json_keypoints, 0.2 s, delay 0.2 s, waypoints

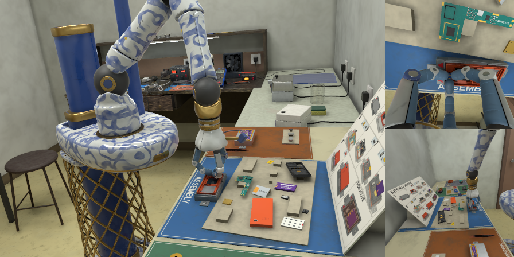R 391 103 23, 0 0 -100, 11 -99 0, 8, tips 0 -12 133, 11 6 133, -10 6 132. Base. Camera 1035 -498 474, -73 61 -32, 66 74 -10
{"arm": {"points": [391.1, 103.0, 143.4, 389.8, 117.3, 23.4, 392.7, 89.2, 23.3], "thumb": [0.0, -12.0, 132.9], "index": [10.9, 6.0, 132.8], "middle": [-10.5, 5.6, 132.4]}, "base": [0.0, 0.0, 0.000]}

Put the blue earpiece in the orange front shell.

{"arm": {"points": [391.8, 102.7, 144.1, 390.2, 119.7, 24.2, 393.6, 86.2, 24.1], "thumb": [0.0, -14.9, 133.0], "index": [14.1, 7.2, 133.1], "middle": [-13.5, 6.8, 132.6]}, "base": [0.0, 1.0, 0.000]}
